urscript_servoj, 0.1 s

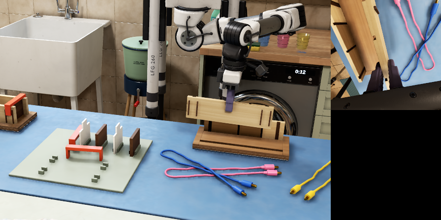R joints -82 105 82 118 72 89 -120, 629 138 164, 0 -3 -100, 99 -13 0, 12. Torso joints 660. Base. Camera 1984 64 721, -92 -8 -39, -10 100 2
servoj([-1.4241, 1.8271, 1.4257, 2.0662, 1.2541, 1.5614, -2.0969])
rq_move(228)
set_torso([0.660])
set_base([0.000, 0.000, 0.0000])

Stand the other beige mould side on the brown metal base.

servoj([-1.5207, 1.7813, 1.4772, 2.0958, 1.3182, 1.5352, -2.0171])
rq_move(255)
